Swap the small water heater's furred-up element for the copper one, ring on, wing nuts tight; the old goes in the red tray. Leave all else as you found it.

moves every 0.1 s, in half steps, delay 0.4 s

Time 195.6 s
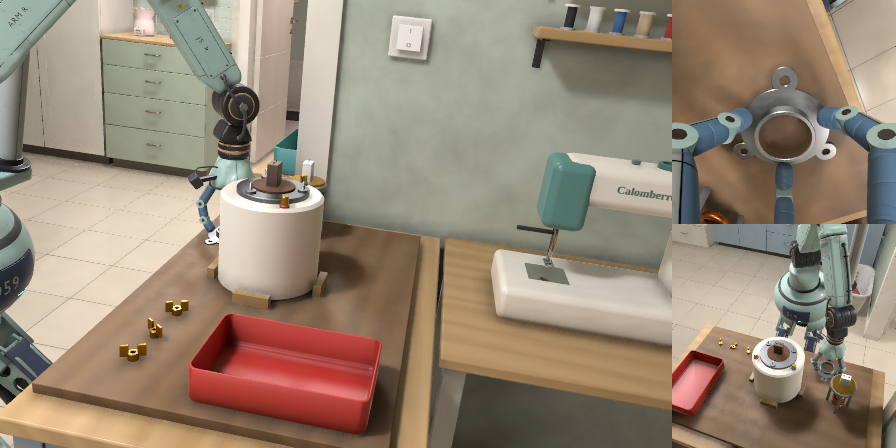C521 R457612533500600500467500595066t500460646i537521646m465520646e406484510

R507394487500532500500i495497500
R510394484500536502500t500504501i496497500m505498500
R510396484500536502500t500502500i499499500m501500500
R515398477500536500500t500510497i488493496m512494496
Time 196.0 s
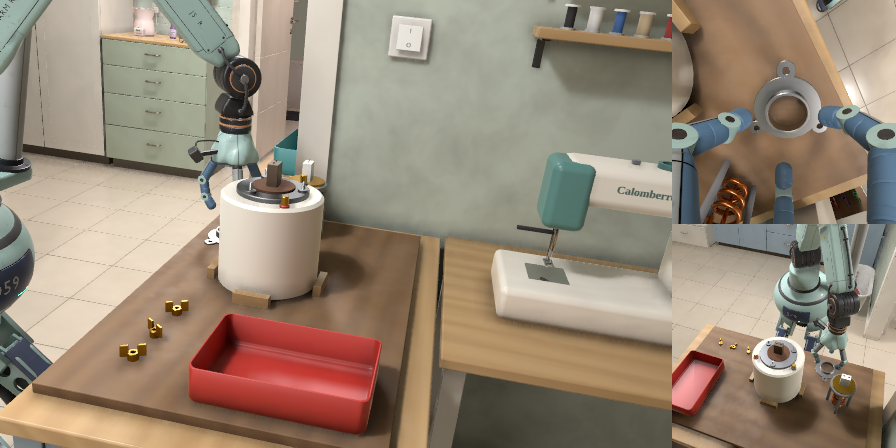C521 R457597533500600500473500596066t500460646i537521647m465520647e399479507

R522408464500532500500t500502499i498499499m502499499
R532422443500526502500t500510497i488493496m512493496
R542442425500520502500t500498502i503502502m496502502
R546466416498512500500
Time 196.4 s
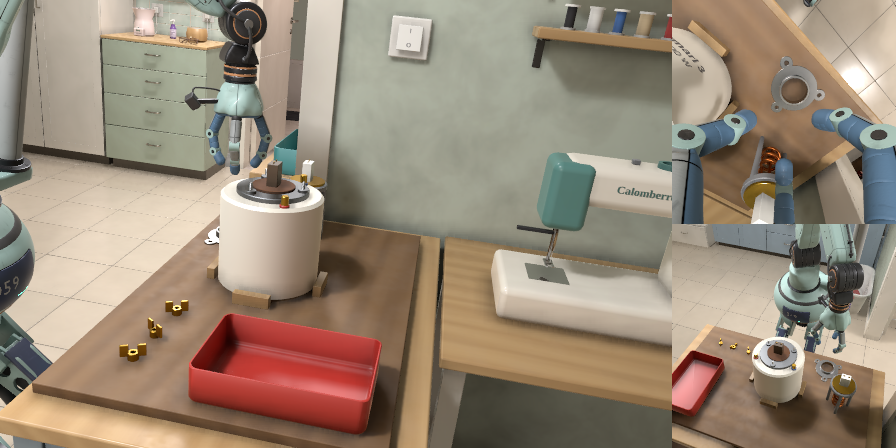C521 R459574529500600500499500600056t500464647i532518647m469518647e388472503

R550484408498506500500
R550492406t500498500
R550496408m499500500
R543498421
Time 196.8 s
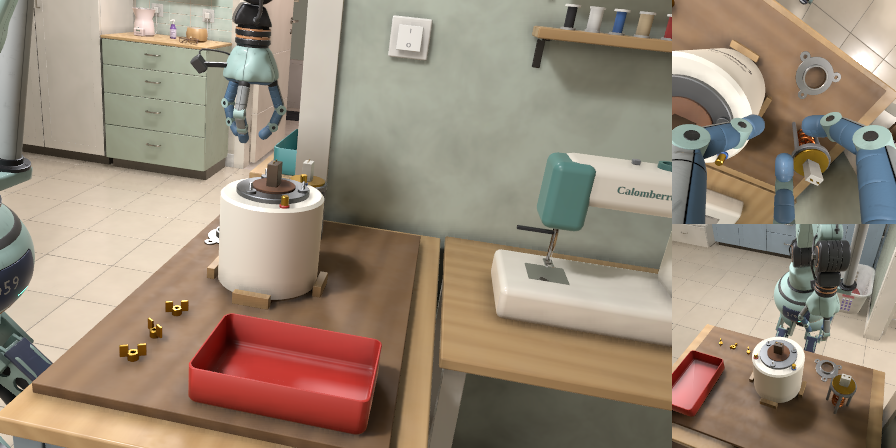C521 R466558516500600501518499598041t500470646i525514645m476514645e385470499

R530500443
R519500467
R506500489
R500500498
